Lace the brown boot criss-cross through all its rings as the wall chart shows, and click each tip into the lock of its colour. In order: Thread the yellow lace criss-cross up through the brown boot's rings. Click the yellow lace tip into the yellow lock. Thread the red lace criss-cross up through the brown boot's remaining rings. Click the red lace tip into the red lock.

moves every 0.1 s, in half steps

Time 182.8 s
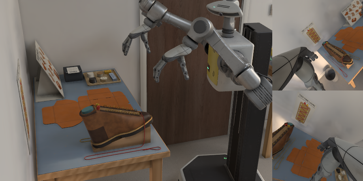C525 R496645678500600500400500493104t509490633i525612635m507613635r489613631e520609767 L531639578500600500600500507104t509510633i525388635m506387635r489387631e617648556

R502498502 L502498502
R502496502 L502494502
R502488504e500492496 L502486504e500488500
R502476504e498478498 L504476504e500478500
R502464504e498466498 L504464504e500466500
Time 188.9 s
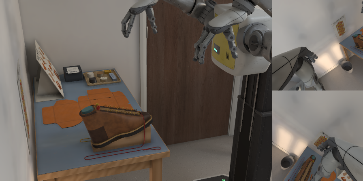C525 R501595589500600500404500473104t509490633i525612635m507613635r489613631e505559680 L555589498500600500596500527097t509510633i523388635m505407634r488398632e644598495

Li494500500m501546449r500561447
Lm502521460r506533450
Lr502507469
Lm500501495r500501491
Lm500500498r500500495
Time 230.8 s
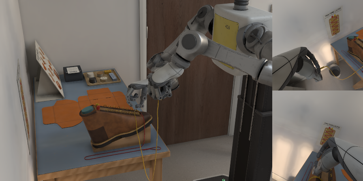C525 R492684600472585455413458475004t517536622i518565624m507547580r489544571e526676715 L516639526505598519595489531000t519456622i521443624m507451568r489454561e618611492

L470560587506500500500t500491496
L472560587506500500500t500491496
L470558587506500500500t500491496
L470560587508500500500t500491496
L470560589508500500500t500491496
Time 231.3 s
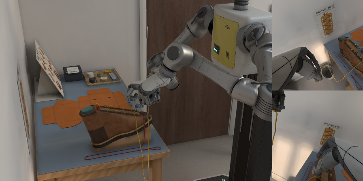C525 R492684600472585455413458475004t517536622i518565624m507547580r489544571e526676715 L508655549506597525595487530000t519456622i521443624m507451568r489454561e602628497

L470560587506500500500t500491496
L470558587506500500500t500492497i500508496
L472558587506500498500t500491496i500509495
L472560587506500498500t501491496i501509495
L470560587506500500500t501490496
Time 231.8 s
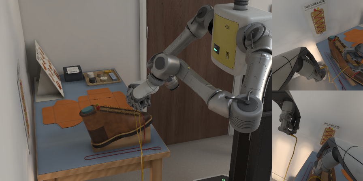C525 R491684600472585455413458475004t517536622i518565624m507547580r489544571e526676715 L500672571508595530594483529000t519456622i519443624m507451568r489454561e586644508

L470560587506500500500t501491496
L474554581504500500500t501491496
L476548573504498500500t500491496
L481538557504498502500t500491496
L489528538504500502500t500491496
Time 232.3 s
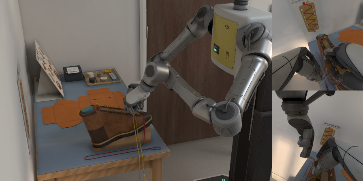C525 R491684600472585455413458475004t517536622i518565624m507547580r489544571e526676715 L493685591508594534594481529000t519456622i520443624m507451568r489454561e576657522

L495514522t500491496
L498504508t500494497i501506497
Lt500496498i500504498
Lt500496498m500501501r500500501
Lt500496498m500501502
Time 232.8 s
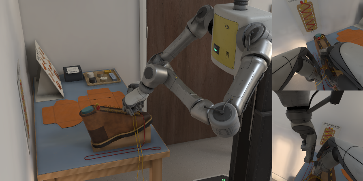C525 R491684600472585455413458475004t517536622i518565624m507547580r489544571e526676715 L492688594508593535594481528000t518456622i519443624m507451568r489454561e575659524

Lt500496498
hold
L502498500
hold
L502498500
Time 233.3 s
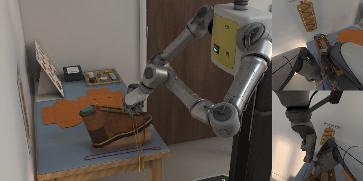C525 R491684600472585455413458475004t517536622i518565624m507547580r489544571e526676715 L492688594508593535594481528000t518457622i519443624m507452569r489454561e575659524

hold
hold
R500508496
R496518492498500500500 Lt500496498i501503498m500500501r500501501
R496520492
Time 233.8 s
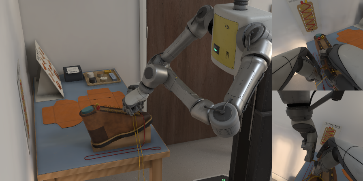C525 R491686599472585454413458475004t517536622i518565624m507547580r489544571e527677714 L492688593508593535594481528000t518457622i520443623m507452570r489454562e575659524

R496516494498498500500e498500500
R500508496e496496500
R500502500
hold
hold
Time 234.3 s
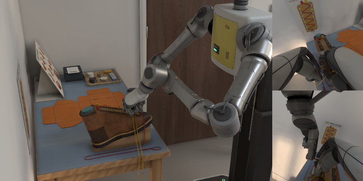C525 R490688598473584454413458474004t517536622i518565624m507547580r489544571e527677714 L492688593508593535594481528000t519456622i520443623m507452570r489455562e575659524

hold
hold
Rt500502500i500496499
Rt501504501i501494500
hold
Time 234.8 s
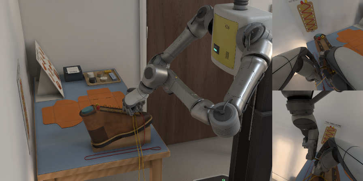C525 R490688598473584454413458474002t517537622i519564624m507547580r489544571e527677715 L492688593508593535594481528000t519456622i520443623m507452570r489455562e575659524

Rt501504500i501495500
Rt501505500i501494499
Rt501505500i500499499
Rt500502499i500497498
Rt500505497i501494496m500500499r500500499
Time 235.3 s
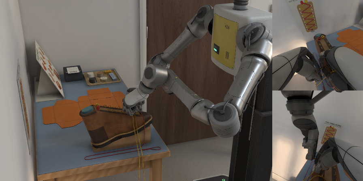C525 R490688598473584454413458474000t518542623i519559624m507547580r489544571e527677715 L492688593508593535594481528000t518457622i520443623m507452570r489455562e575659524

Rt501508496i502490495m500500496r500500497
Rt501509496i502489495
Rt501508497m500500496r500500497
Rt500508497i501493497m500500497r500500497
Rt500509496i501493496m500500497r500500497 Lt500496499
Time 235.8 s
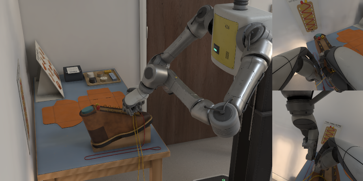C525 R490688598473584454413458475000t518543622i520556623m507547575r489544567e527677715 L492688594508593535594481528000t518457622i520443623m507452570r489455562e575659524

Rt500509496m500500497r500501497 Lt500498499i500502499
Lt500501500i500499500
Rt501509496m500500497r500501497
Lt500501500i500499500
Rt500509496m500501497r500501497 Lt500501500i500499500
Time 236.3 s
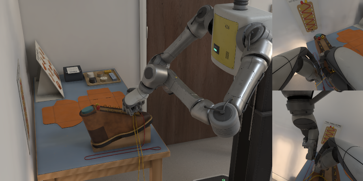C525 R490688598473584454413458474000t518543622i520556623m507547570r489545562e527677715 L492688593508593535594481528000t518458622i520442623m507452570r489455562e575659524

Rt500509496 Lt499504500i499496500m500501504r500501503
Rt500509496r500501499 Lt499506500i499494500m500500506r500501506
Rt500509496m499501499 Lm499500507r500501506
Rt500509496r500501500 Li499497500m500500502r500501505
Rt500509496 Lm500500502
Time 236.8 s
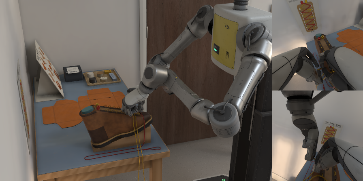C525 R490688598473584454413458474000t518543622i520556623m507549568r489546560e527677715 L492688593508593535594481528003t517463622i519435623m507453577r489456569e575659524

Rt500509496 Lm500500502r500500502
Rt500509496
R500498510502502496500t500509496 L500488500m500500502
R495498522506502492500t500509496 L498474496
R489500542510504488500t500509496 L494474514498500508500
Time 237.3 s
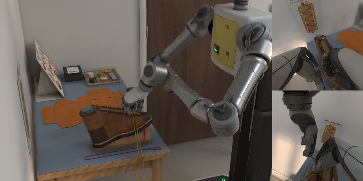C525 R490688600475586455412461474000t518543622i520556623m507549568r489547560e527676716 L491685593508593536594481528004t517464622i518435624m507453580r489456571e574658523

R482500563514504484500t500509496e481472543 L489488542496500518500
R478502581510502486500t500509496e486468564 L484500568497500526500
R472502595t500509496i501493497e498470586 L482504578497500530500e483538546
R473508601502500500500t500509496e515476598 L484516570499500526500e489536546
R473512601500500504500t500509496e529478597 L487528552498500516500
